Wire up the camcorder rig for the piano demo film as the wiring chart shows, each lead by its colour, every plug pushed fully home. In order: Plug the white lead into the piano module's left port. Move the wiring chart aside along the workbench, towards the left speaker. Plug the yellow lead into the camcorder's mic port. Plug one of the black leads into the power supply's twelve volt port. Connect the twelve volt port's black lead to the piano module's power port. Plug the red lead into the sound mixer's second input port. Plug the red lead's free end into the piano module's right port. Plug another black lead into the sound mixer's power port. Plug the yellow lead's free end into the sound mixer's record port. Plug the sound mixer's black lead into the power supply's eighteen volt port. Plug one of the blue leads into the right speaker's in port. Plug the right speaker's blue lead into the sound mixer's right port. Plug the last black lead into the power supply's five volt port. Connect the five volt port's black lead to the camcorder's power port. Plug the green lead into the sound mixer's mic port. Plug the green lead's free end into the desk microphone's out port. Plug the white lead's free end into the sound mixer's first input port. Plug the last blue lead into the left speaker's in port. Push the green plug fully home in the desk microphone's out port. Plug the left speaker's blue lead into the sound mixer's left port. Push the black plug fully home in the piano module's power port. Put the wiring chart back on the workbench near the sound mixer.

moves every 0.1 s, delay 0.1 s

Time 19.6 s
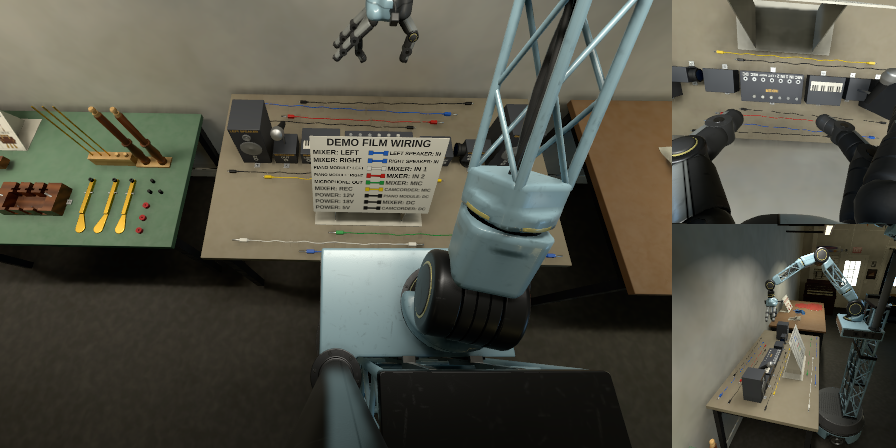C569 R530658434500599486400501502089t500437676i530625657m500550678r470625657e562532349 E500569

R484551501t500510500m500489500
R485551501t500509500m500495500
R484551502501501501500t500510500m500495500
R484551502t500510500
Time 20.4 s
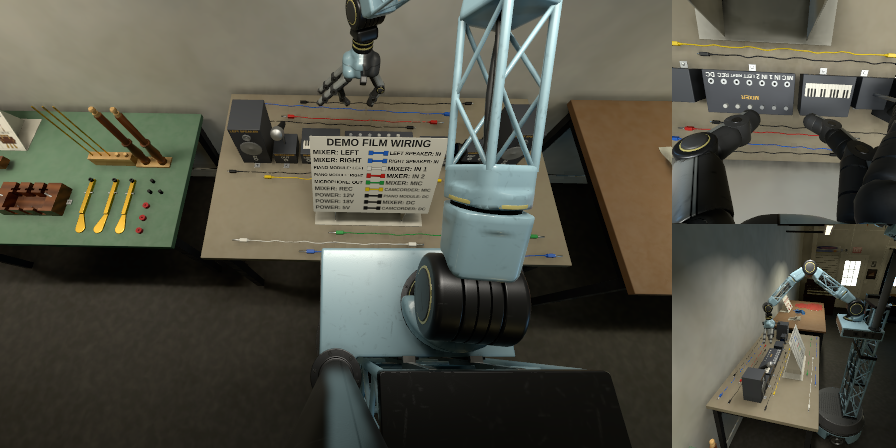C569 R517702435500599486400500503052t500458676i530625657m500534678r470625657e554555369 E500569

R495517500i500501499m500505501r500501499
R498508500t500501501m500510503
Rm500504501
R500499500
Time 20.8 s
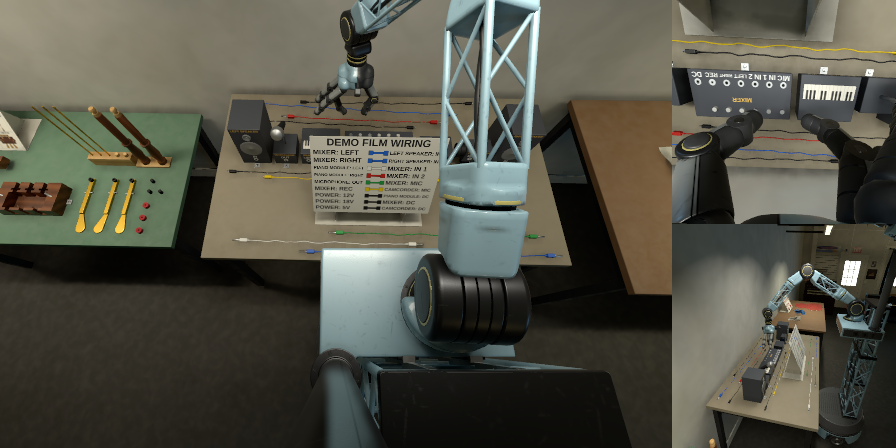C569 R514711436500599487400500503048t500462676i530625657m500534678r470625657e551560372 E500569

hold
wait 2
R497498498t500504500m500496500
R492497496t500507500m500493500
R485496491500503499500t500510500m500490500
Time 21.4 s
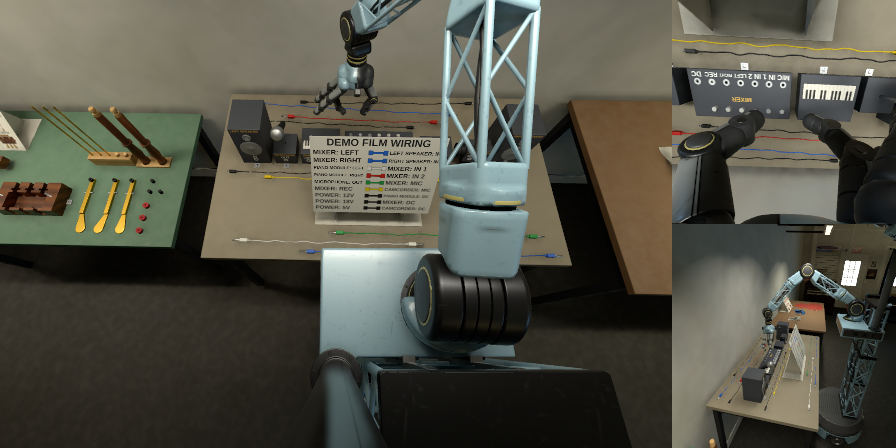C569 R513710435500599487400500503044t500465676i530625657m500532678r470625657e550559372 E500569

R477495487500506498500t500505500m500495500
R468494482501509497500t500505500m500495500
R462494479501512496500t500506498i500498502m500491497r500498502
R457493477502515495500t500501500i500500501m500499500r500500501
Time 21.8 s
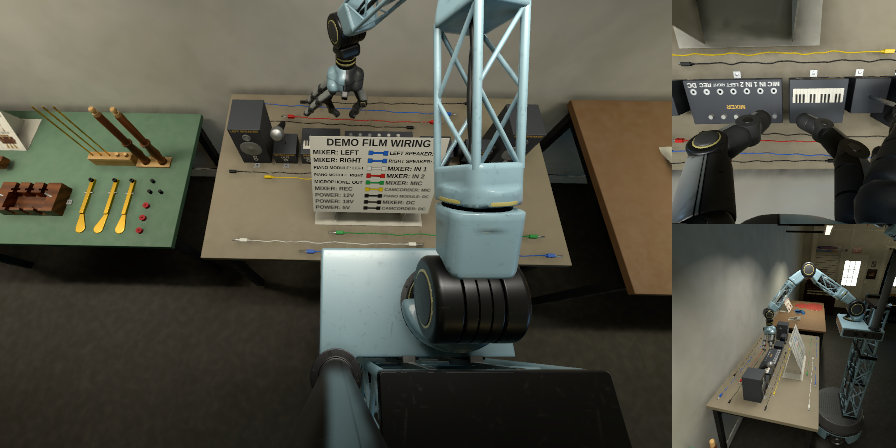C569 R502708429501599488401503514028t500473676i530625657m500524678r470625657e539555368 E500569

R454494475502517495500t500503499m500497499
R452493475502518495500t500500501m500503501
R452493475502518496500
R451493476502518498500i500501499m500502501r500501499
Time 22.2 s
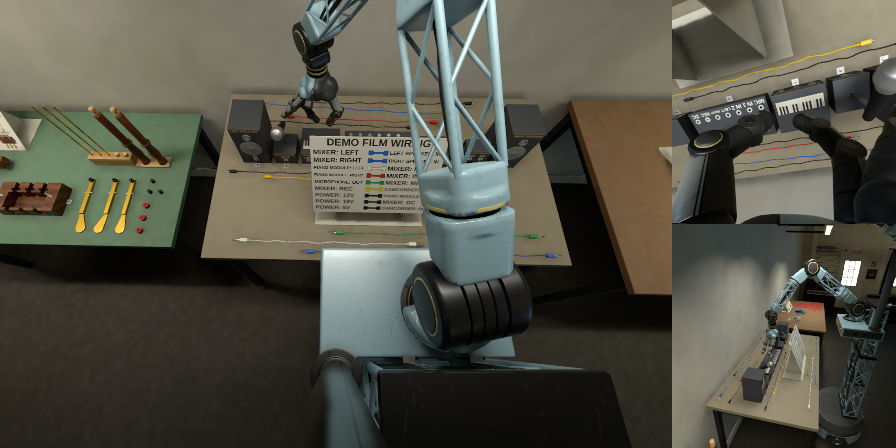C569 R483705419506599490408510539023t500475676i530624658m500522677r470624658e520550361 E500569

R450494476502518499500
R451495476502518501500
R451497475502518502500i500502498r500502498
R453500473502518504500
